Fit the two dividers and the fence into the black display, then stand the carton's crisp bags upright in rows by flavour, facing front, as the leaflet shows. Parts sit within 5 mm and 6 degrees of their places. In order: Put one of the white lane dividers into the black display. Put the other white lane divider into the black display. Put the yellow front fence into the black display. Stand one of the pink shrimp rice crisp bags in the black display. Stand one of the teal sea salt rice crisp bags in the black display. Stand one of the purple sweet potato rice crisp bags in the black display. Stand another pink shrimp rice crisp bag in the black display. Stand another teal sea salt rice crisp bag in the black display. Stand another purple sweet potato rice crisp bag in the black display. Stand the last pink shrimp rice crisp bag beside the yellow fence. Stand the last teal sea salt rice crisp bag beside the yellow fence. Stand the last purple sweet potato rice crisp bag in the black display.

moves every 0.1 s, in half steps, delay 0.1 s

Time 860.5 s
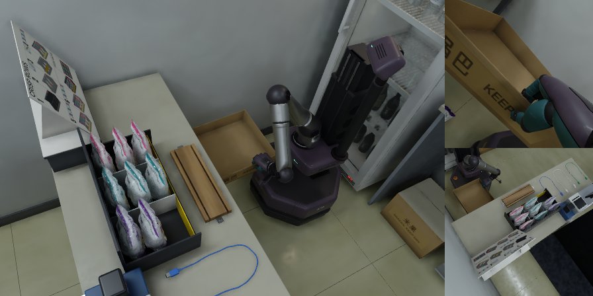C550 R570845504492592538440465572000t515538624i521552626m504550625r488549621l473550609e580742523

R500452502e498452496
R500450500e500452496
R502448500e500452498
R502452502e498454496
R500448502e500450498
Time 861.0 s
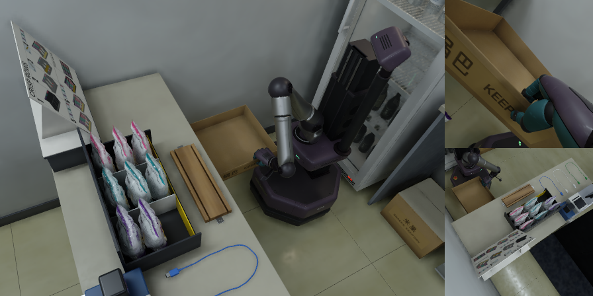C550 R570835504492592538440465572000t515538624i521552626m504550625r488549621l473550609e580731523

R500448502e500450498
R500450500e500452498
R500450502e500454498
R500454502i498475487m500495498l500498499e498456496
R500452502e498454496
